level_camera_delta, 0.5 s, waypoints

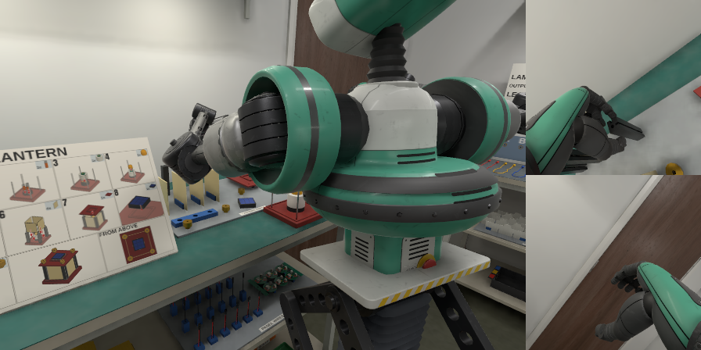R 351 85 1178, -26 77 59, -32 -64 70, 71, tips 15 4 125, 21 90 125, 4 90 125, -12 90 122, -27 91 109. L -243 308 1079, 0 100 0, 65 0 -76, 19, tips 15 -23 125, 15 -71 125, 6 -43 74, -10 -40 66, -21 -39 60. Base. Camera 416, 1 30 95, 100 -4 0

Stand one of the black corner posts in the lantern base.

R500500500t500501500i500500500m500500500r500499500l500502500 L500500500500500500486t500491500i500510500m499500500r500500500l500500500 B500500500
